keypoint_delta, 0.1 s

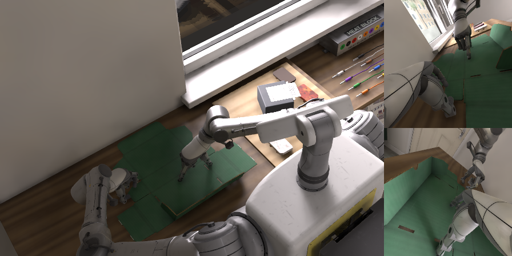R -121 1590 1177, -1 100 1, -89 -1 -45, 74, tips 9 -11 133, 17 113 134, 6 47 81, -10 43 71. L -344 1583 1100, 22 97 10, -45 19 -87, 16, tips 16 -28 123, 18 -74 124, 7 -47 80, -11 -43 72. Base. Camera 2383, -6 75 66, 100 8 0

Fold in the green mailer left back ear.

R504522499489499492516500502t503519504i504485504m500500500r500500500 L499515500500500500500500500t500500500i499500500m499500500r499500500 B500500500
